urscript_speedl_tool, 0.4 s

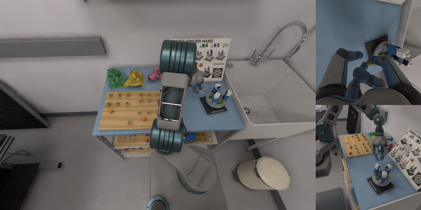R 256 601 514, 45 89 -5, 60 -35 -72, 0, tips 0 -33 158, 14 0 159, 0 -24 98, -14 0 160. Base. Head -2 57. Camera 728, 0 83 55, 100 0 0

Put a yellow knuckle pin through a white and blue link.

speedl(in_tool([0.046, 0.091, 0.055, -0.20, 0.07, 0.17]), a=5)
rq_move(255)
set_thumb([0.000, 0.000, 0.000])
set_index([0.000, 0.000, 0.000])
set_middle([0.000, 0.000, 0.000])
set_ring([0.000, 0.000, 0.000])
set_base([0.000, 0.000, 0.000])
set_head([0.00, 0.00])
